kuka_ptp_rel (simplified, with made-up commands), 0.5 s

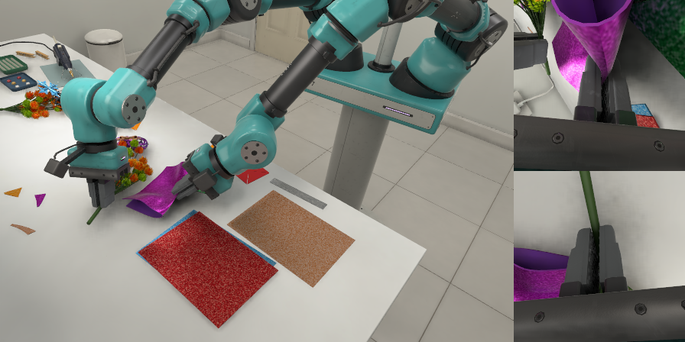R joints 1 75 39 -9 50 156, 890 -240 777, 26 20 -94, 45 -89 -7, 6. L joints -20 71 85 -41 -15 81, 773 -144 772, 48 -61 -63, -18 64 -75, 3. Camera 1179 277 1286, -67 -40 -62, -55 83 6

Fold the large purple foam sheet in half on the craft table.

R: PTP_REL {A1 0.27, A2 -1.07, A3 1.47, A4 2.02, A5 -1.59, A6 -1.33}
R: GRIP(4.8)
L: PTP_REL {A1 -0.23, A2 0.00, A3 -0.17, A4 0.62, A5 0.55, A6 -0.19}
L: GRIP(0.0)
